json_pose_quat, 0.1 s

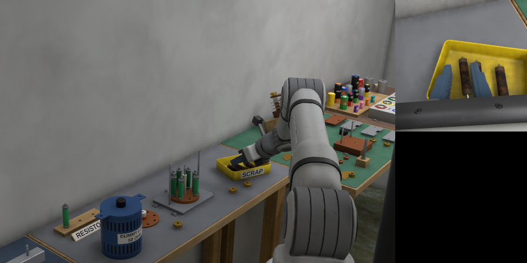R 483 -702 850, 74 -27 -61, -34 -94 0, 26. Camera -109 852 1603, 40 -84 -37, -90 -44 4
{"arm": {"position": [0.483, -0.702, 0.850], "rotation": [0.076, 0.885, -0.154, 0.432], "gripper": 0.026}}

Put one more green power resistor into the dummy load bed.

{"arm": {"position": [0.483, -0.702, 0.849], "rotation": [0.077, 0.885, -0.154, 0.432]}}
